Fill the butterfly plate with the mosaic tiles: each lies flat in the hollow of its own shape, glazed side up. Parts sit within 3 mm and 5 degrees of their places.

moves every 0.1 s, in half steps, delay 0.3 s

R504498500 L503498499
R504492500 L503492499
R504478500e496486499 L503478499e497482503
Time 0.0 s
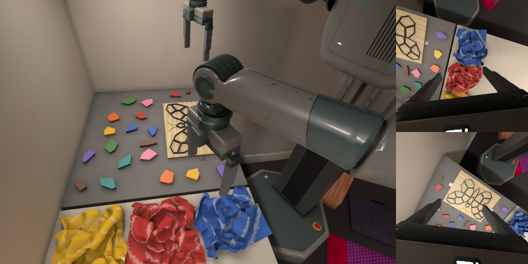C544 R502596469500600500554500416128e532460511 L510615335500600500554500416128e579543285

R503460499e498468499 L504460500e497464503
R503444499e500452500 L504444500e497450503
R504438500e499450502 L504440500e497446503
R504444500e494450500 L504444500e499448504
R504460500e486460497 L503460499e498458506
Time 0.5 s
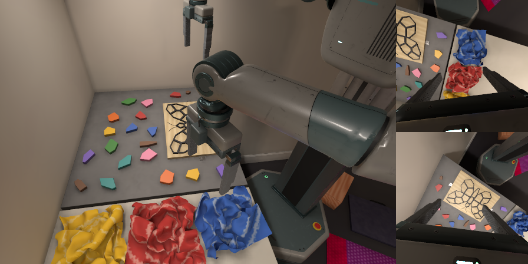C544 R502593469500600500554500416128e533458511 L510612334500600500554500416128e579541285

hold
L502492501
hold
hold
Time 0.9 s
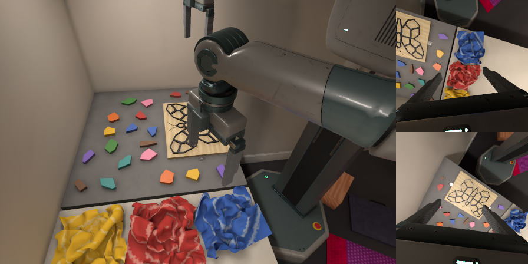C544 R503584469500600500554500416128e533450511 L510603334500600500554500416128e579532285

L504496500
hold
B500500501
B502504510
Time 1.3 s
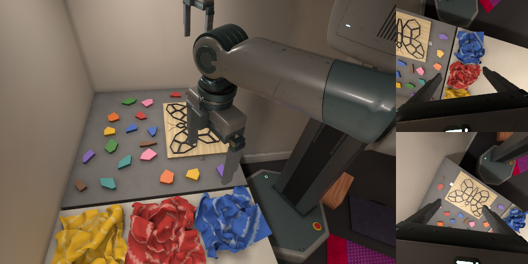C544 R502584469500600500554500416128e532448511 L510602335500600500554500416128e579531286

B506509526
R502496494 B509516544
B512521557
B513524563
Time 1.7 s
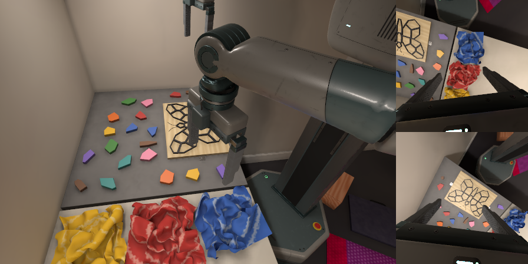C544 R502584467500600500555500417128e531448510 L511602333500600500555500417128e581531284

B513523563
B511520556
B508515543
B504509525
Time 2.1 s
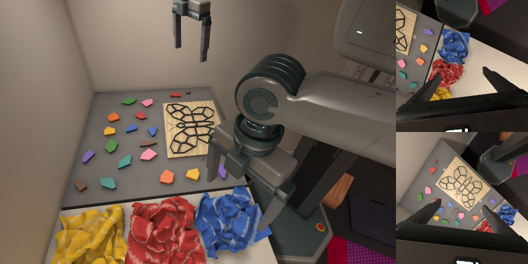C544 R496584435500600500567500426128e518448482 L525603304500600500567500426128e602531267

hold
hold
hold
hold
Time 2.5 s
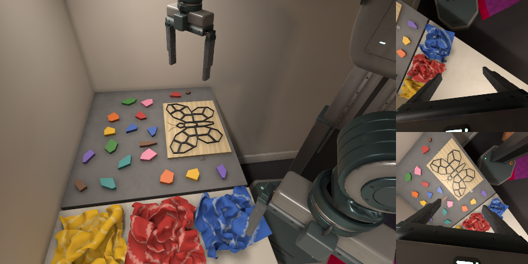C544 R496583408500600501576500435128e512448458 L542602281500600501576501435128e622531255

hold
hold
hold
hold
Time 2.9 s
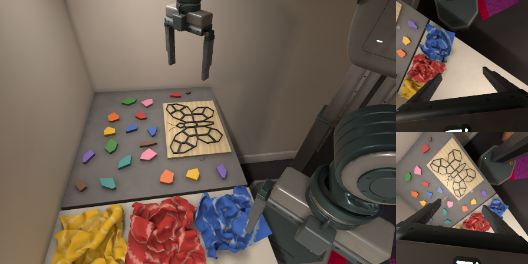C544 R495584409500600500576500435128e511448458 L541602283500600500576500435128e622531256

hold
hold
hold
hold
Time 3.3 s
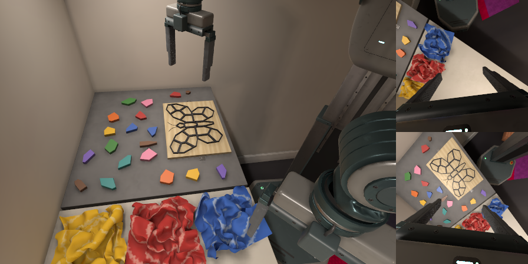C544 R496584408500600500576500435128e512448458 L542602282500600501576500435128e622531255

hold
R513512494495502496500 L502502529515488506500
R523530489491504490500 L498506561533474508500
R537554480485506482500 L494504602559452514500
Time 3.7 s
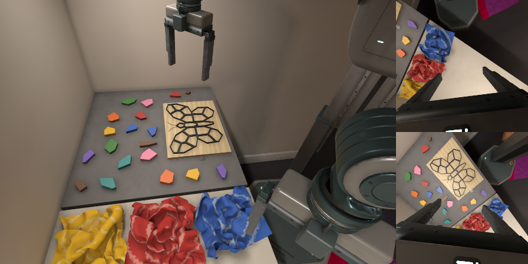C544 R495584409500600500576500435128e511448458 L541602282500600500576500435128e622531255

R548570473481508478500 L486492627578436514500
R556578465476510474500 L482470632592424511500
R560580465476512474500e455614545 L479448625598418507500
R563576464476512474500e462616545 L477424602601416499500
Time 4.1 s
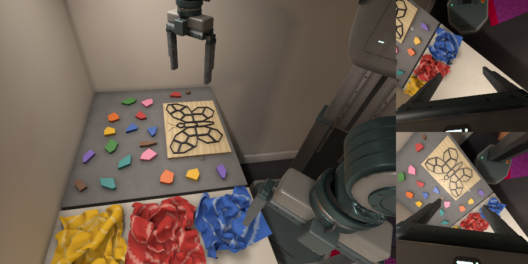C544 R498588407505600496575494434128e509453460 L541603290496599514583512446128e625536255

R564572466476514474500e469618542 L474408580603418494500
R565568464478514474500e476620547 L474394552605420488500
R564566466478516474500 L473388526607422483500
R564562466477516476500 L475384497607424478500
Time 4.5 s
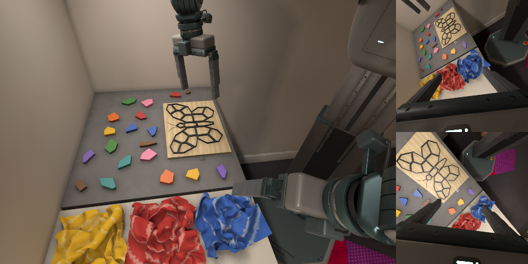C544 R506601402519597483569475432128e502470467 L537597310476580555595531497128e636552254

R565558469479518477500 L477384470608428474500
R565556469479518477500 L482386444609430472500
R565554469481518478500 L486394422611434471500
R565552469481520478500 L493406399612436469500
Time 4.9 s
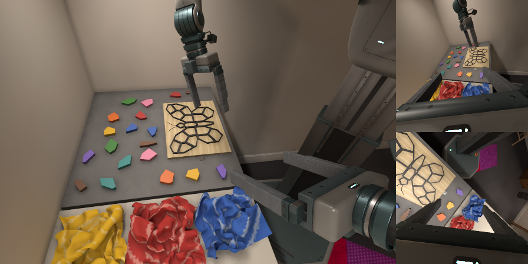C544 R516612396531590469558456431128e499489475 L532580316451545575586508551128e648566256

R563548468481520478500 L497418382614440470500
R563546468482522478500 L506434364614442470500
R564544471482522478500 L517448353616444471500
R564542471484522479500 L527470342618446472500
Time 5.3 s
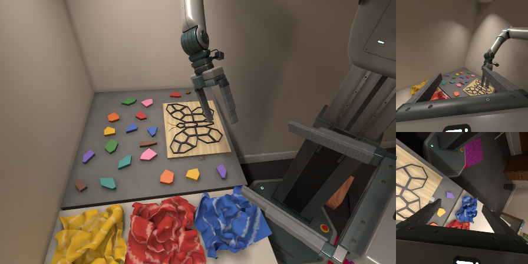C544 R526621391538581456544442432128e500508483 L529563306428511568559458569128e661575258

R563540470484524479500 L538486335617448473500
R563540470484524479500 L550508333617450473500
R562538472486526480500 L561524333616450475500
R561538474486526480500 L572544337617450478500
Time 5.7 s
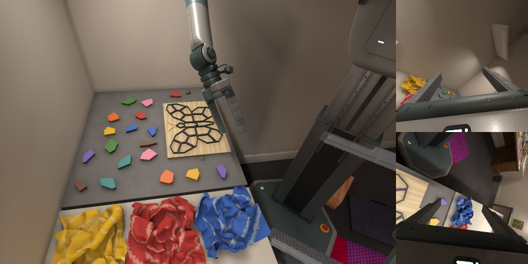C544 R536629386541571443528431434128e505526489 L530554283409490541528413540128e675577257

R561534474488526481500 L582562343615448479500
R559534475488526481500 L593578354615448479500
R559532475488528481500 L604590366612448480500
R558532477490528481500 L615602383610448481500
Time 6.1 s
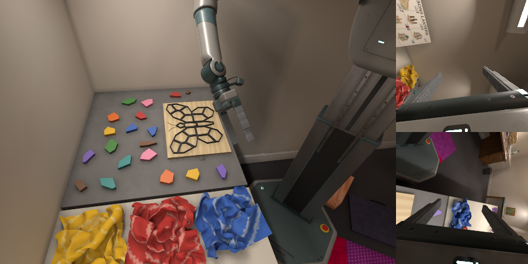C544 R546636381540561432510423437128e514542493 L539557257401488506511402482128e690571254

R558530477492528482500 L621610400604448484500
R555528478492528482500 L629616418603446483500
R553528479493528480500 L635618437600446484500
R553528479494528481500 L643620455596444483500
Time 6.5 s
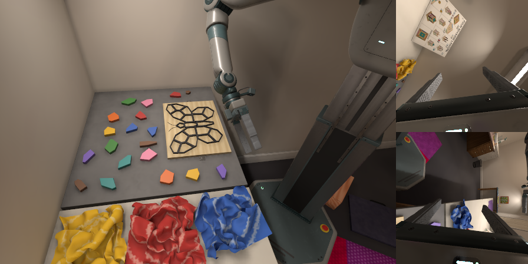C544 R555641377536552423492419442128e526557498 L554571234403505475514430430128e704564252

R552526481494528481500 L647618474592444481500e567462510
R554524482496528483500 L652616493589442480500e563458509
R551524483496528483500 L655610509587440479500e560456510
R551524483498528482500 L659604526583440478500e558458511
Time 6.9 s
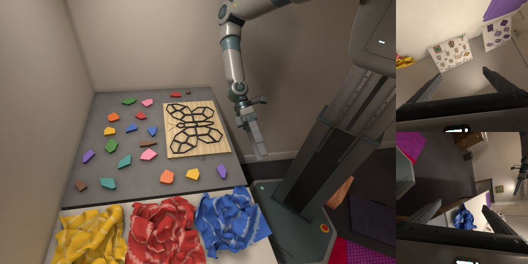C544 R564646373528545415475418448128e542569501 L575590222415533459535475409128e717559254

R551524483498528482500 L662594542579438476500e555458512
R551522483500528483500 L663584555574438472500e553458513
R551522485500528483500 L663572568571440471500e546456513
R551522485500528483500 L663560578566440467500e546456513
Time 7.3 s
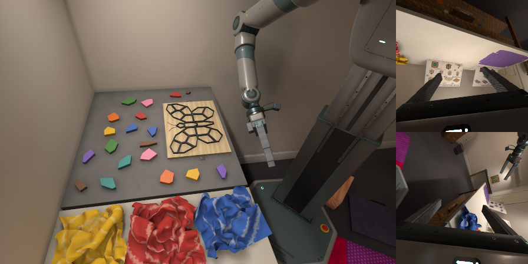C544 R572650370519541411459421455128e559578502 L600608222435562457562513423128e727553256

R548522486500528483500 L664548587563440464500e544456512
R548520486502528484500 L665534596557442462500e540456513
R546518485502526484500 L660520598553444460500
R543516488502524484500 L640506593544452461500
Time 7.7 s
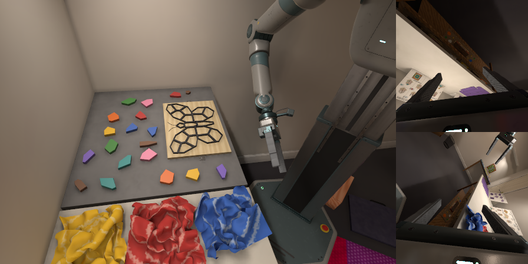C544 R580654367509539408445425463128e576584501 L626621231459586469587526458128e736546259

R536512490503520486500 L617496580537460465500
R526510495502514490500 L586492562526472471500
R518506498502510494500 L560492544519480479500
R511504500 L533494527
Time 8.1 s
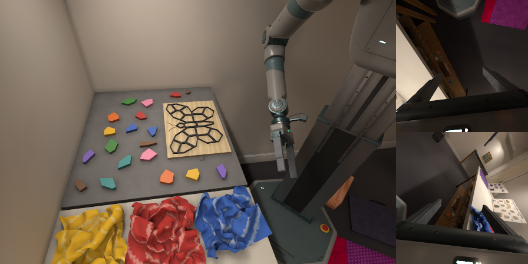C544 R588657364499540408434431471128e593588499 L652626246485598488599514494128e743538261

L514496514
hold
hold
hold
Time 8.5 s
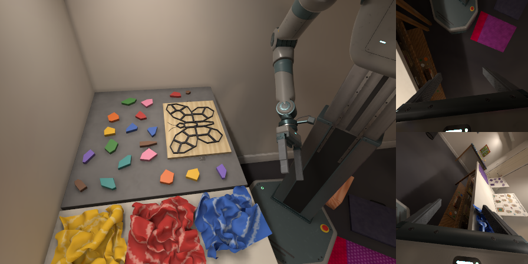C544 R592659363494541409429434475128e601589498 L664625254499600500600501509128e746535262

hold
hold
R499498504 L499498504
L499496504
hold
L499496504
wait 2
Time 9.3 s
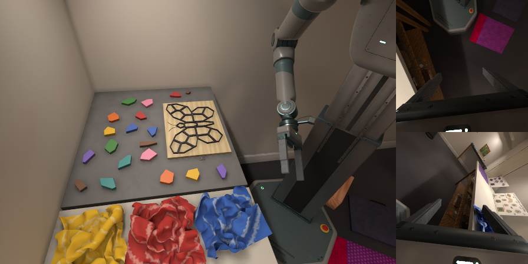C544 R592659363494541409429434475128e601589498 L664625255500600500600500509128e746535262

B499499496
B498498486
B496496472
B494494458
B491491446
B490490436
